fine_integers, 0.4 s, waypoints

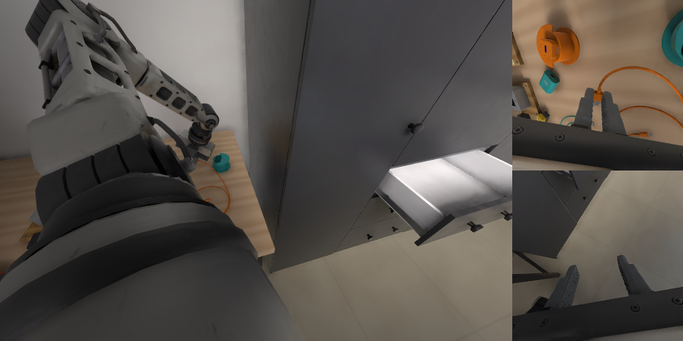R 414 -216 271, 48 23 -85, 43 -90 0, 58. L 151 619 201, -40 24 -88, 65 -60 -46, 13. Base. Head 57 42. Camera 86 70 623, 41 62 -67, 84 -55 0
41395,-21611,27098,-28377,-6358,-8137,5752,15099,61901,20105,-24760,-11139,3849,1347,0,0,0,9933,7344

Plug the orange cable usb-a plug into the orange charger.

41389,-21595,27108,-28362,-6383,-8116,5752,13118,64674,20780,-20240,-15475,2365,19,-3,8,2,9920,7341
